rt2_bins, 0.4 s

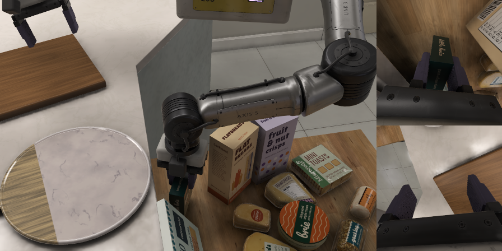R 338 -383 322, 12 28 -95, 29 -93 -24, 88. L 516 -77 90, 0 0 -100, 12 99 0, 32. Base. Camera 1065 7 761, -73 -9 -68, -12 99 -1

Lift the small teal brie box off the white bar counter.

0 143 142 126 152 92 152 16 127 126 188 124 128 128 176 128 128 128
